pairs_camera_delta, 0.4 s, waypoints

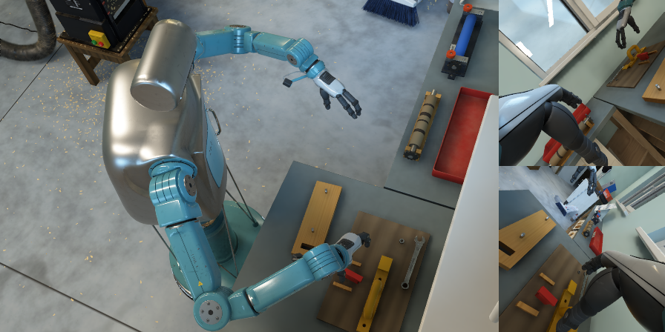R 276 251 1359, 33 59 74, 55 -76 35, 96, tips 15 -11 123, 21 105 124, 4 106 125. L 287 -175 1594, 42 67 61, -61 -29 74, 96, tips 15 12 123, 21 -106 124, 4 -106 125. Base. Camera 1473, -16 -51 -84

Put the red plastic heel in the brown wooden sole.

R: position x=+8 y=+29 z=+46 rotation rx=-0.1 ry=-0.3 rz=-0.4 grip=-29 thumb thumb_x=+0 thumb_y=+19 thumb_z=+1 index index_x=+0 index_y=-19 index_z=+1 middle middle_x=+0 middle_y=-20 middle_z=+0 | L: position x=+0 y=+0 z=+0 middle middle_x=+0 middle_y=+0 middle_z=+0 | base forward=+0 left=+0 turn_left=+0.0
